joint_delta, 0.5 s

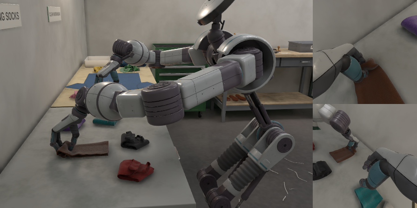R joints 95 58 -58 125 69 -71 41, 647 -137 992, -8 15 -99, 91 43 -1, 39, tips 21 28 153, 30 88 155, 5 88 154. L joints 112 41 -95 98 50 -65 68, 823 125 821, -5 0 -100, -100 0 5, 8, tips 21 -48 150, 30 -75 153, 6 -78 152. Torso joints 392. Base. Camera 586 1332 1394, -12 -95 -30, -99 12 1

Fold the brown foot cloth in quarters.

R500500500500500500500501t500500500i500500500m500499500 L499501500502498500502492t503483495i500515496m500508499
